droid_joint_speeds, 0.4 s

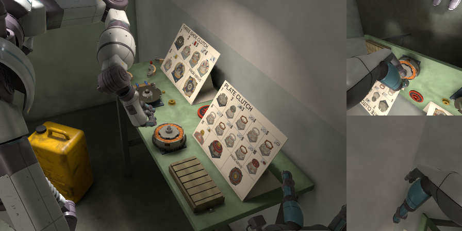R joints 22 34 32 95 79 -52 62, 700 -599 1232, 66 74 11, 74 -62 -24, 119, tips 21 -14 152, 30 130 154, 6 130 155. L joints 88 38 -109 137 32 -86 -12, 478 90 986, 69 51 -52, -1 72 69, 2, tips 21 -42 154, 24 -74 155, 9 -54 93. Torso joints 560. Camera 264 -1004 1827, 21 77 -61, 96 -26 0

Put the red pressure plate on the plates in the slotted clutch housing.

[0.00, 0.00, 0.00, 0.00, 0.00, 0.00, 0.00, 0.00, 0.000, 0.000, 0.000, 0.000, 0.000, 0.000, 0.000, 0.000, 0.000, -0.09, 0.25, 0.24, -0.18, 0.14, 0.31, 0.26, 0.98, 0.000, 0.000, 0.000, 0.000, 0.000, 0.000, 0.000, 0.000, 0.000, 0.000]
